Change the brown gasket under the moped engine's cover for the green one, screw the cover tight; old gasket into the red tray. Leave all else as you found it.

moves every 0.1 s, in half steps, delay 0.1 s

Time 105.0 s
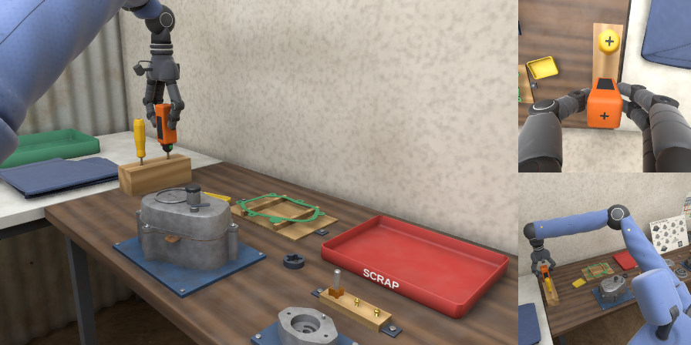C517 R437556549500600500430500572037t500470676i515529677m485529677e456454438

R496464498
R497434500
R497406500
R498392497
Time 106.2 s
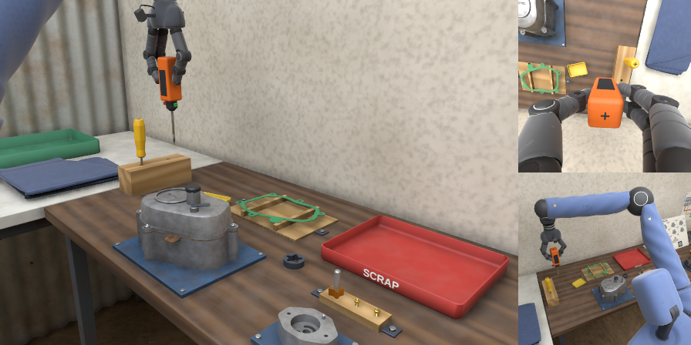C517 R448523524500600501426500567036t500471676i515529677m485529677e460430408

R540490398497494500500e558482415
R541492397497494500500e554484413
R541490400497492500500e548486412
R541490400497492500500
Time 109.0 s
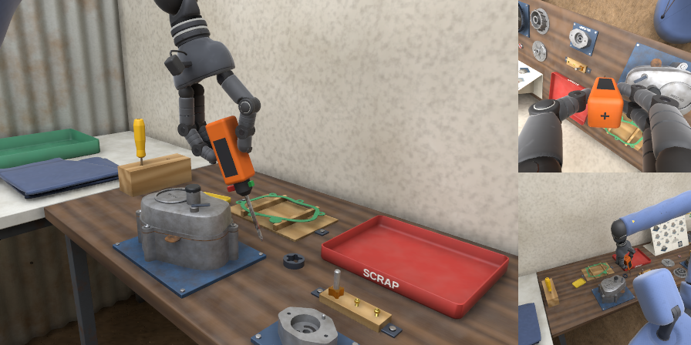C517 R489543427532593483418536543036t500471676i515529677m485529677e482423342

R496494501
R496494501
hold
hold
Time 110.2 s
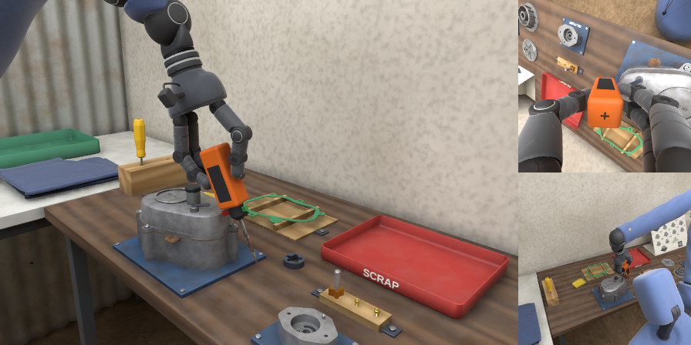C517 R485555429534593483418538543036t500471676i515529677m485529677e486425351

R486500505
R494494502
R509472493502498503500
R522446486502498506500
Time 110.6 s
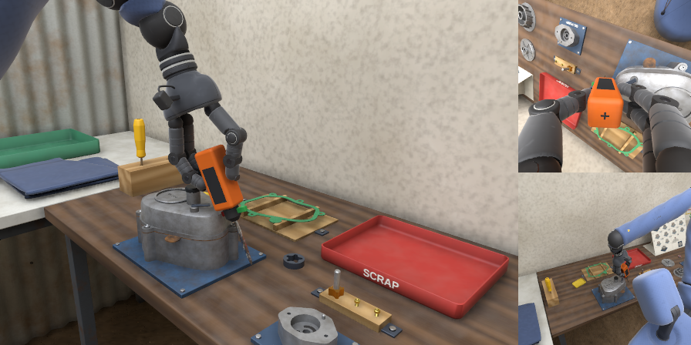C517 R485554430533593483418537543036t500471676i515529677m485529677e486425350

R517416486505498509500e495492425
R506394495505496514500e484488424
R500384503507494515500e482488428
R501392507508494517500e489496440
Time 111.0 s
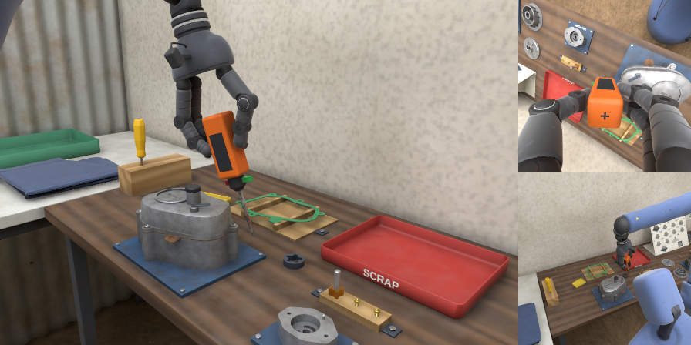C517 R487535428524596488413527542036t500471676i515529677m485529677e483423334

R504426515510492523500e515514451
R509466521512490529500e545536460
R514502525512492529500e564552471
R510524523511492524500e579566484
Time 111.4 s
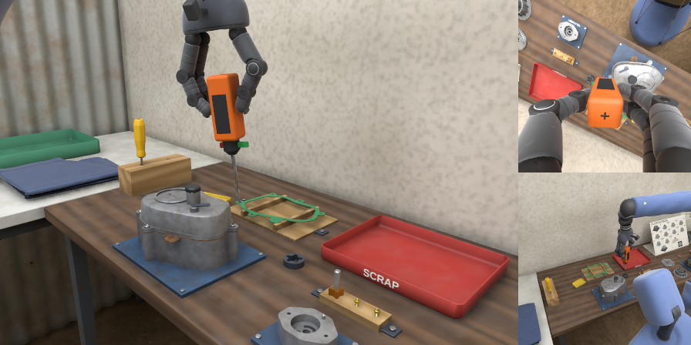C517 R489526432506600497408507538036t500470676i515529677m485529677e490429325

R501542514e582568497
R498550504504498505500e561552503
R494534499
hold
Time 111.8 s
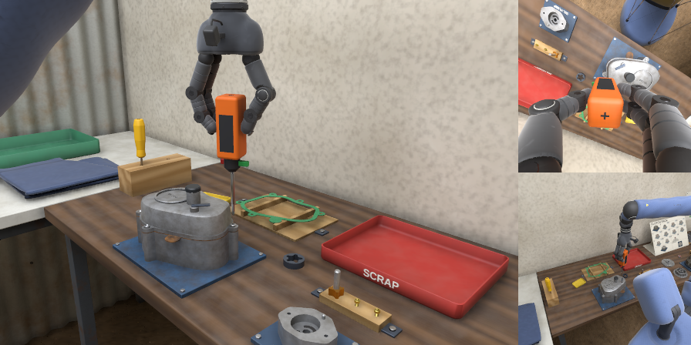C517 R490536434500600500407500536036t500470676i515529677m485529677e502439325

R496494498
hold
hold
hold
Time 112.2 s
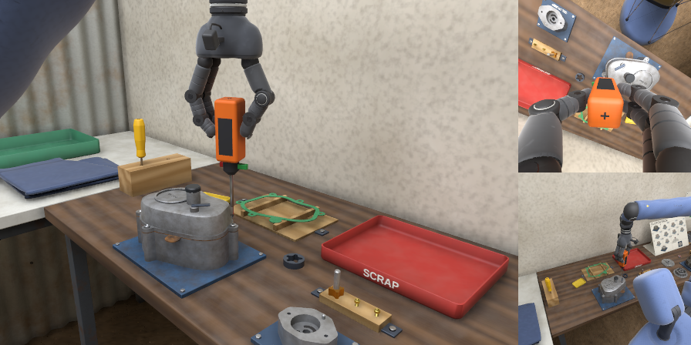C517 R489536434500600500407500536036t500470676i515529677m485529677e502439324

R499496498
hold
hold
R497496500499500498500
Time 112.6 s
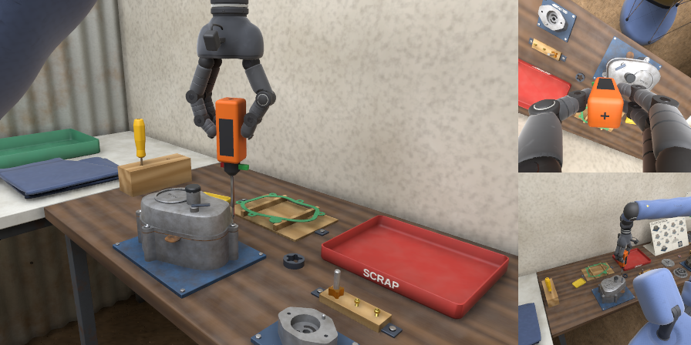C517 R490536434500600500407500536036t500470676i515529677m485529677e502439324

hold
hold
R496498498
R495504496
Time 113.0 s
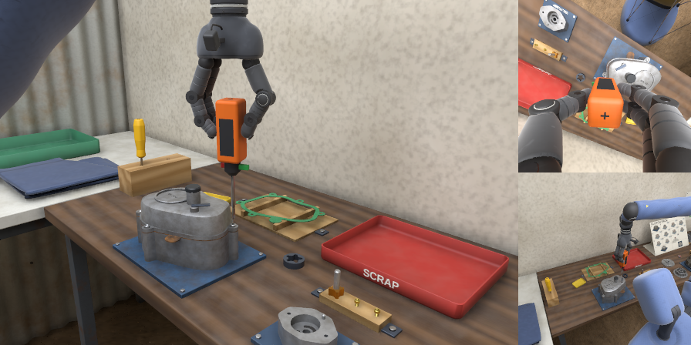C517 R490536434500600500407500536036t500470676i515529677m485529677e502439325

R496508498
R497508500
R497508500
R494508499
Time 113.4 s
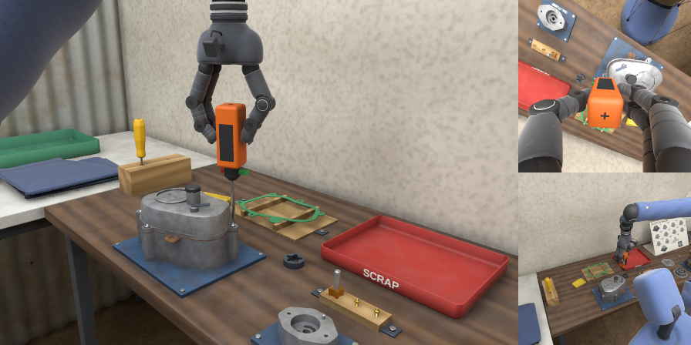C517 R490539434500600500407500536036t500470676i515529677m485529677e503440325

R496508498
R497510500
hold
hold
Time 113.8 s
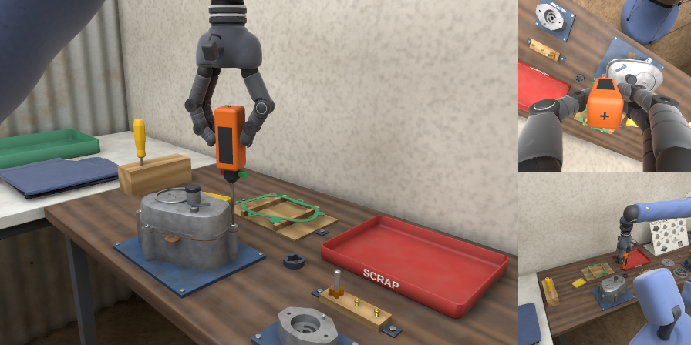C517 R489539434501600500407500536036t500470676i515529677m485529677e504441325

hold
hold
hold
hold
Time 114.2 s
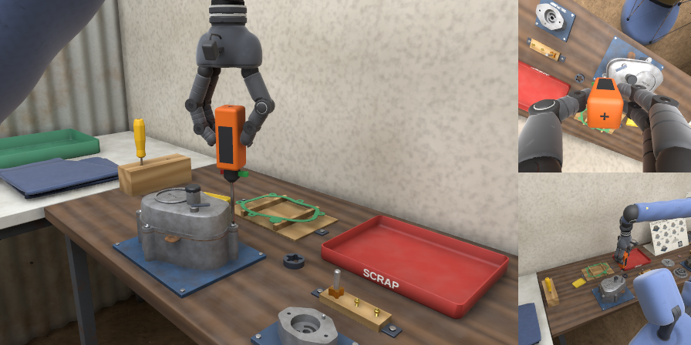C517 R489539434501600500407500536036t500470676i515529677m485529677e504441325

hold
hold
hold
R499508498
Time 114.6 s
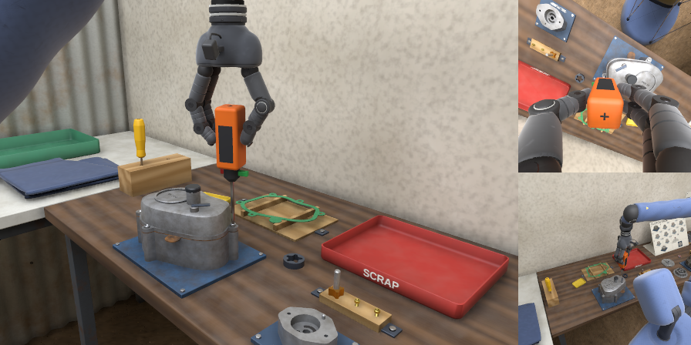C517 R489539434501600500407500536036t500471676i515529677m485529677e504441325

hold
hold
R496508498
hold
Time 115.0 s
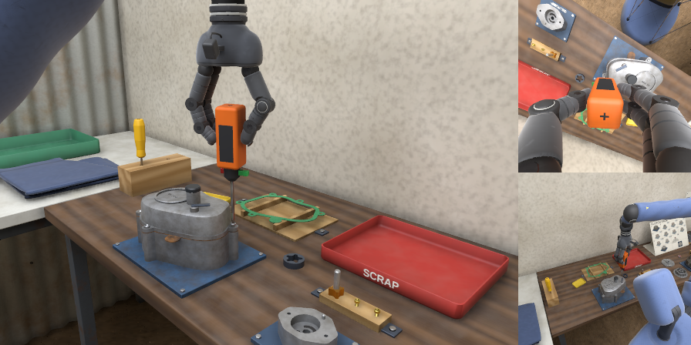C517 R489539434500600500407500536036t500471676i515529677m485529677e503441325

R497508500
hold
R499508498
hold
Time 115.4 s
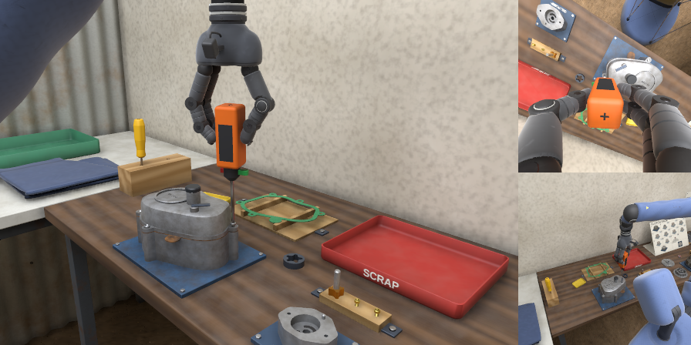C517 R489538434501600500407500536036t500470676i515529677m485529677e503441325

hold
hold
R497508500
hold
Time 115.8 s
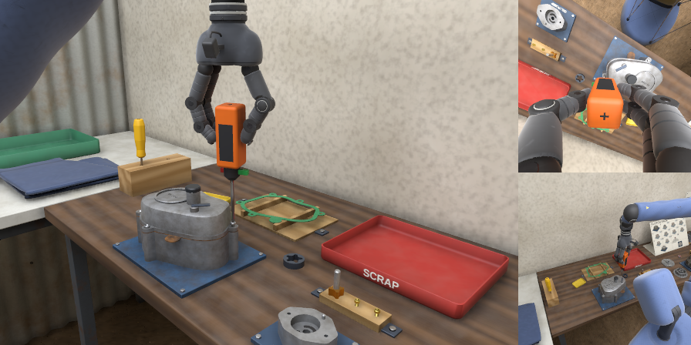C517 R489538434500600500407500536036t500470676i515529677m485529677e503441325

hold
hold
hold
hold
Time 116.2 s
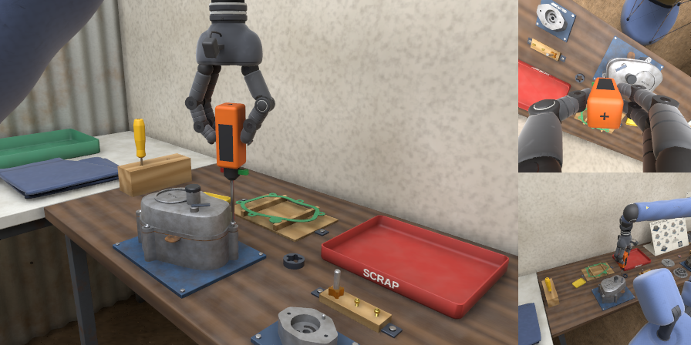C517 R489538434500600500407500536036t500470676i515529677m485529677e503441325

hold
hold
hold
hold
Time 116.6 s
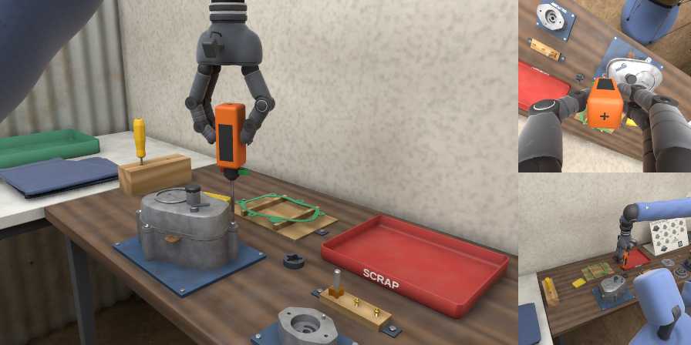C517 R489538434500600500407500536036t500470676i515529677m485529677e503441325

hold
hold
hold
hold
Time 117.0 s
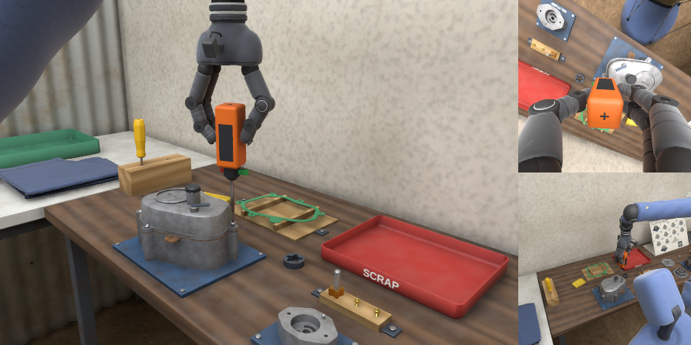C517 R489538434500600500407500536036t500470676i515529677m485529677e503441325

hold
hold
hold
hold
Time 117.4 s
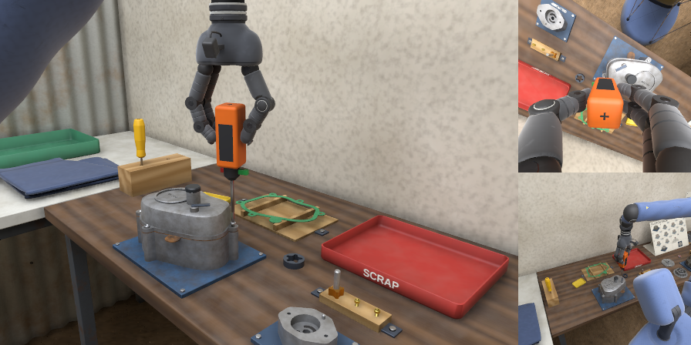C517 R489538434500600500407500536036t500470676i515529677m485529677e503441325

hold
hold
hold
hold
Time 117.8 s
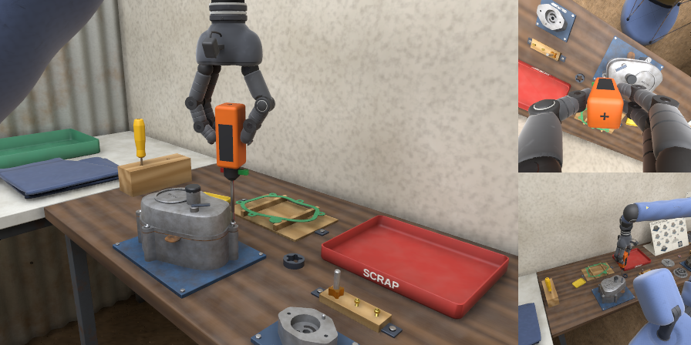C517 R489538434500600500407500536036t500470676i515529677m485529677e503441325

hold
hold
hold
hold
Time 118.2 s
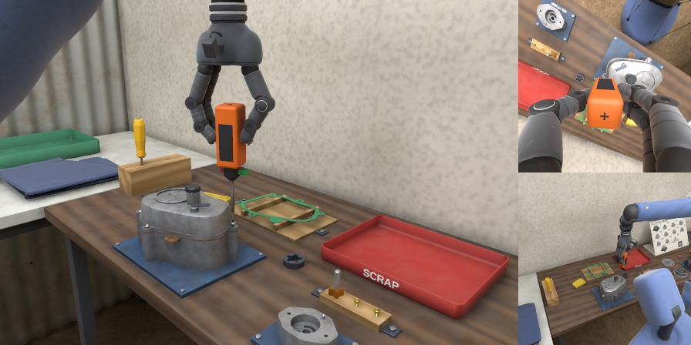C517 R489538434500600500407500536036t500470676i515529677m485529677e503441325

hold
hold
hold
hold
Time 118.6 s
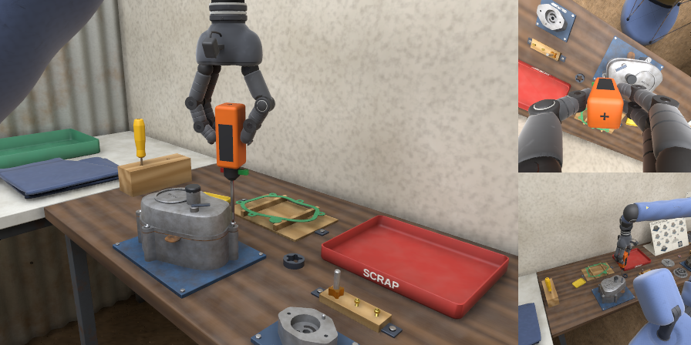C517 R489538434500600500407500536036t500470676i515529677m485529677e503441325

hold
hold
hold
hold
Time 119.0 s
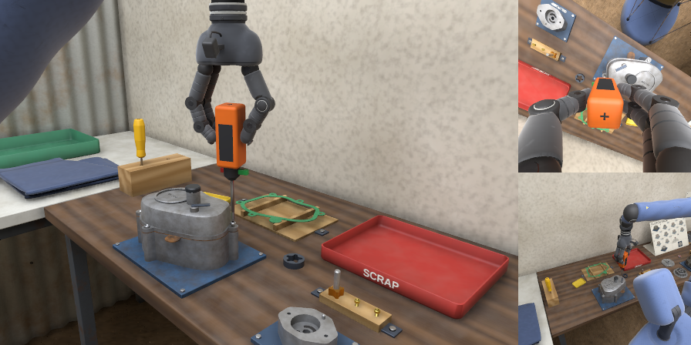C517 R489538434500600500407500536036t500470676i515529677m485529677e503441325

hold
hold
hold
hold
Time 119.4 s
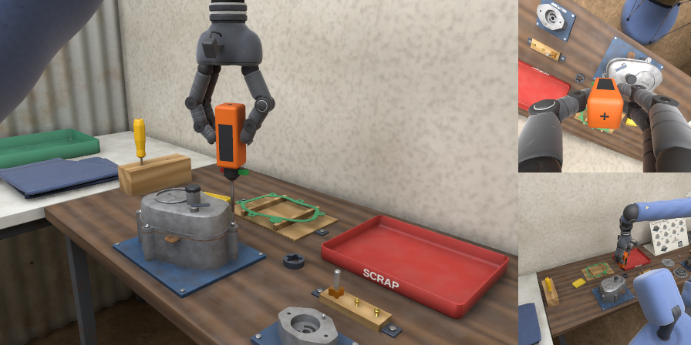C517 R489538434500600500407500536036t500470676i515529677m485529677e503441325

hold
hold
R496478498
R496448498
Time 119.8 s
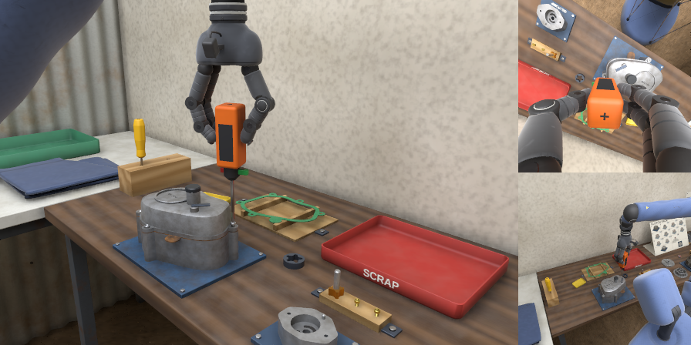C517 R490537434500600500407500536036t500470676i515529677m485529677e503440325

R486416498t500521493i500485496m500485496e466470489
R470406498500500500500e455462492
R440428498e462468497
R413460499e475478504
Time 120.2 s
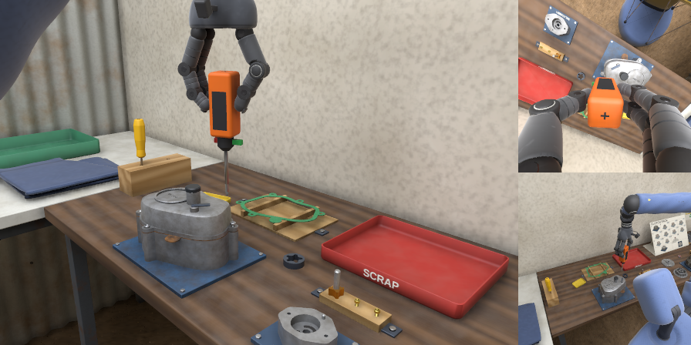C517 R484521434500600500407500536036t500471676i515529678m485529677e495433323

R398484499e485486507
R391494496e489490509
R391502496e493492511
R398510496500500503500e498496514
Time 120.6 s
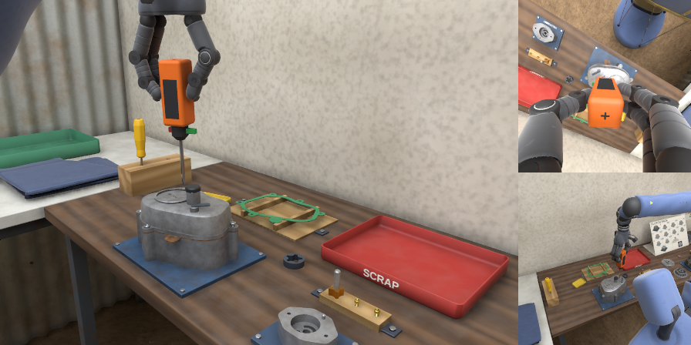C517 R462520433501600500407501536036t500471676i515529678m485529678e491430326

R419538497e518510519
R445568497e534526524
R473576498e541532524
R490562500e547538522
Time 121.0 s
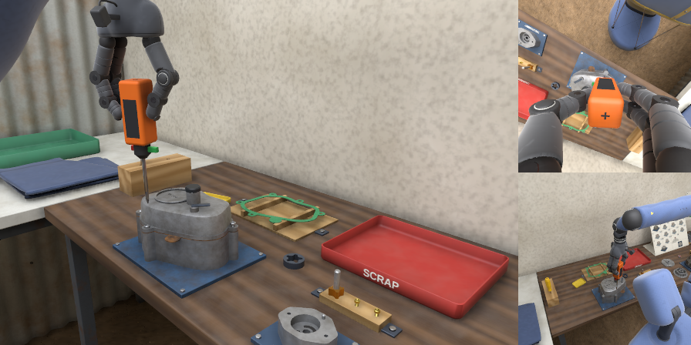C517 R450532433501600500407501536036t500471676i515529678m485530678e494432331

R496532498e538532513
R496510498
hold
hold
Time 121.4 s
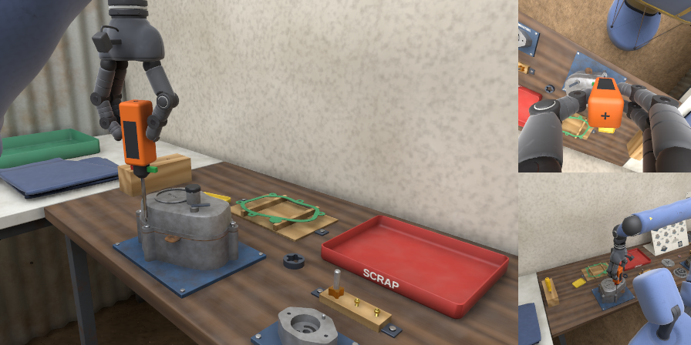C517 R450536433500600500407500536036t500471676i515530678m485530678e499435333

hold
hold
R500500500
R500504500
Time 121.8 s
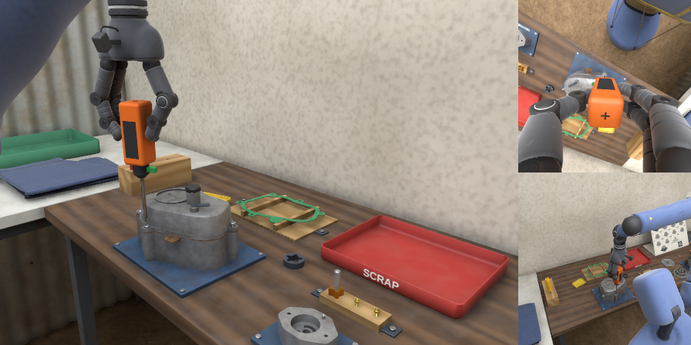C517 R450537433500600500407500536036t500471676i515530678m485530678e499436333

R498508501
R498508501
R497508500
R496508498
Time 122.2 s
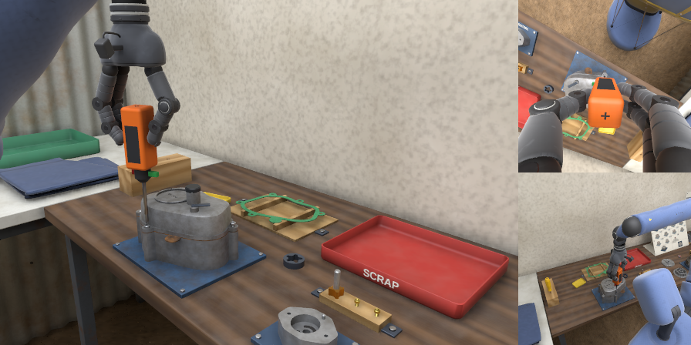C517 R450539433500600500407500536036t500471676i515530678m485530678e500437334

R496510498
R497510500
hold
hold
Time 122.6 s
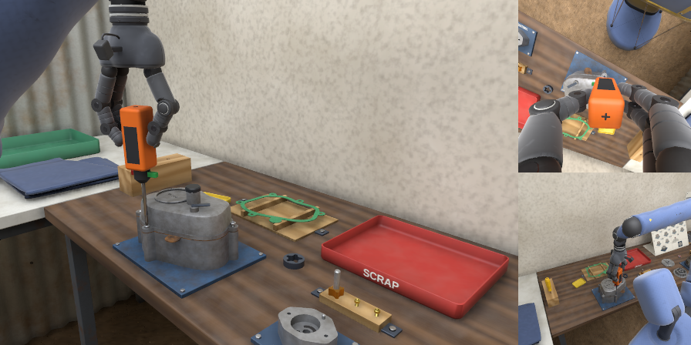C517 R450539433500600500407500536036t500471676i515530677m485530678e500437334

hold
hold
hold
hold
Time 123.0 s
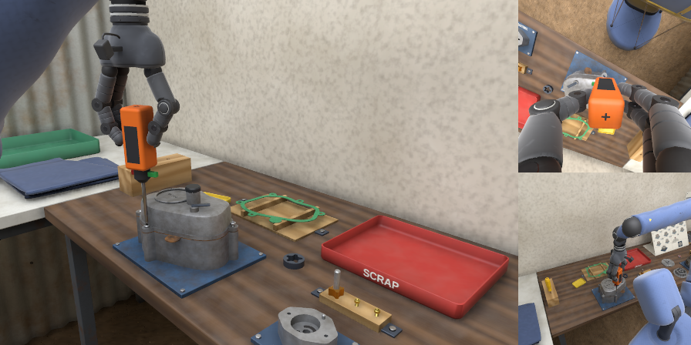C517 R450539433500600500407499536036t500471676i515530677m485530678e500437334

hold
hold
R499510498
R499508498
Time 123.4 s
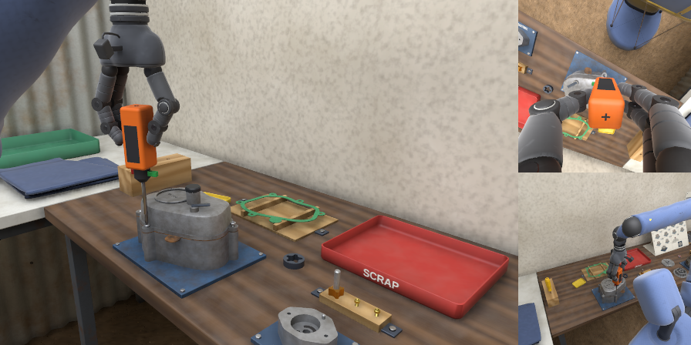C517 R450539433500600500407500536036t500471676i515530677m485530678e500437334

hold
hold
hold
R496508498
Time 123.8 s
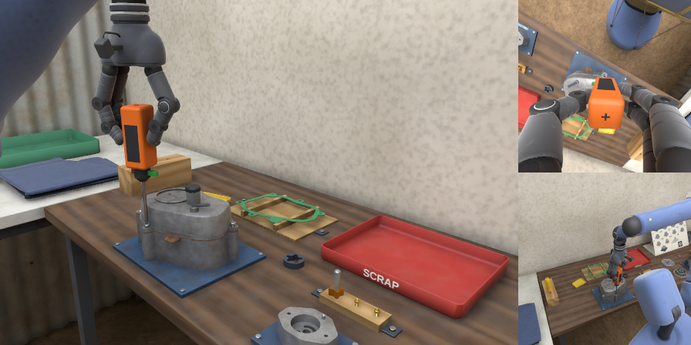C517 R450538433500600500407499536036t500471676i515530677m485530678e500437334

hold
hold
hold
R499508498
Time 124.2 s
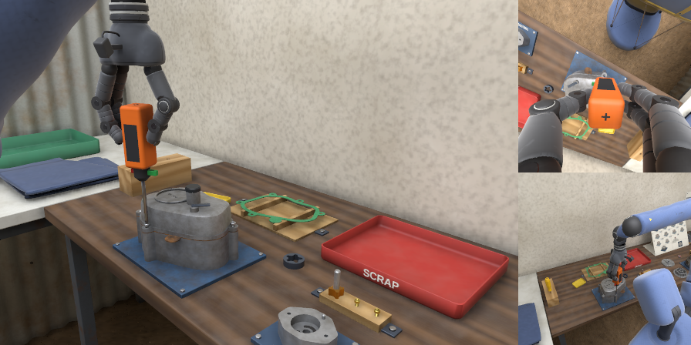C517 R450538433500600500407499536036t500471676i515530677m485530678e500437334

hold
hold
hold
hold
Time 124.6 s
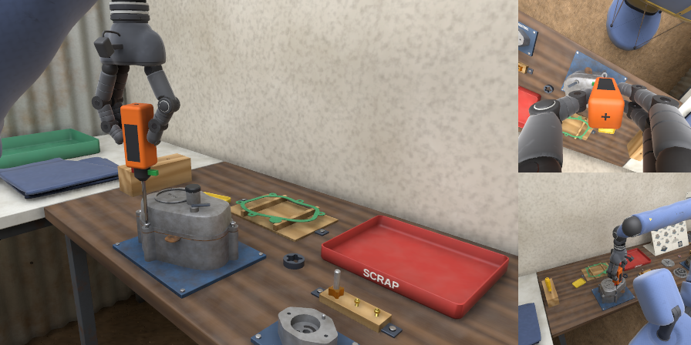C517 R450538433500600500407499536036t500471676i515530677m485530678e500437334

hold
hold
hold
R497508500
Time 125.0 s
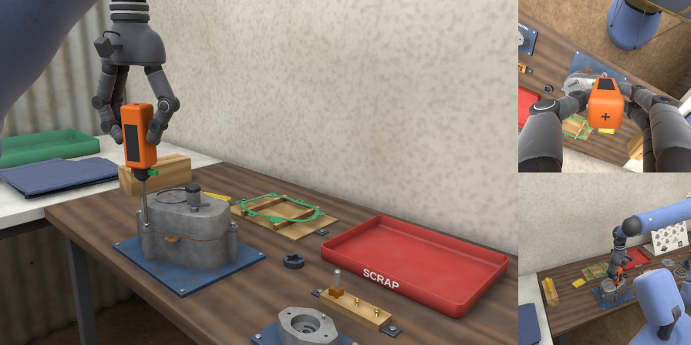C517 R450538433499600500407499536036t500471676i515530677m485530678e500437334

hold
hold
hold
hold
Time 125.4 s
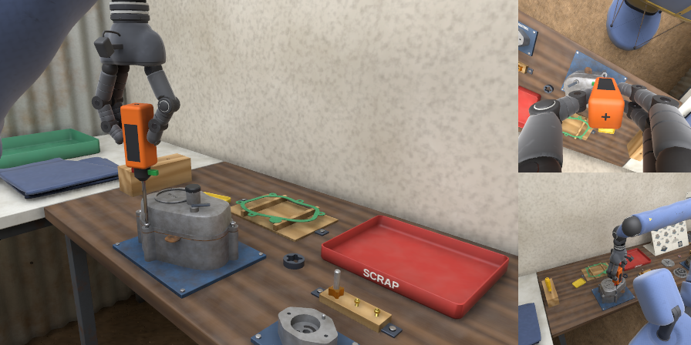C517 R450538433500600500407499536036t500471676i515530677m485530678e500437334

hold
hold
hold
hold
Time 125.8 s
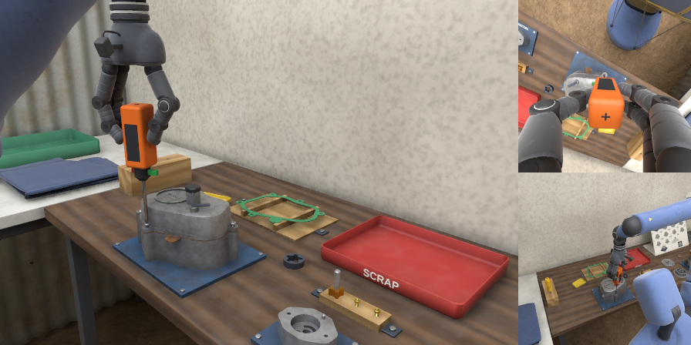C517 R450538433500600500407499536036t500471676i515530677m485530678e500437334

hold
hold
hold
hold
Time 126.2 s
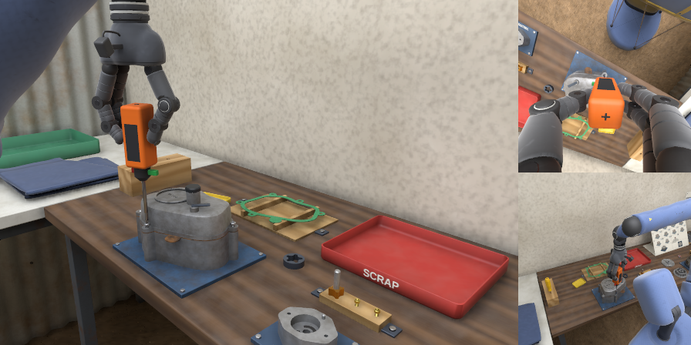C517 R450538433500600500407499536036t500471676i515530677m485530678e500437334

hold
hold
hold
hold
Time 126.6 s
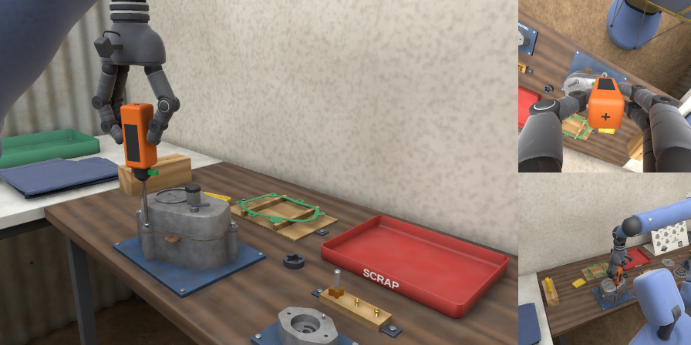C517 R450538433500600500407499536036t500471676i515530677m485530678e500437334

hold
hold
hold
hold
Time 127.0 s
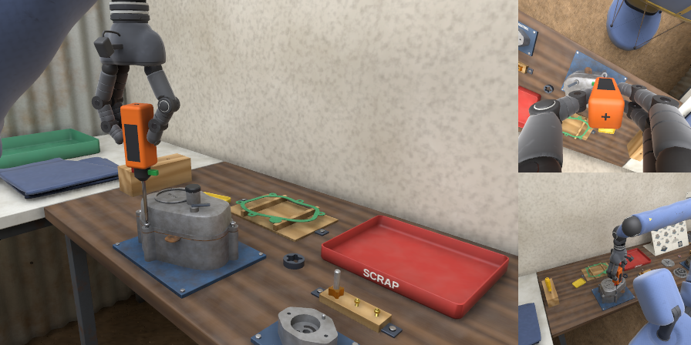C517 R450538433500600500407499536036t500471676i515530677m485530678e500437334

hold
hold
hold
hold
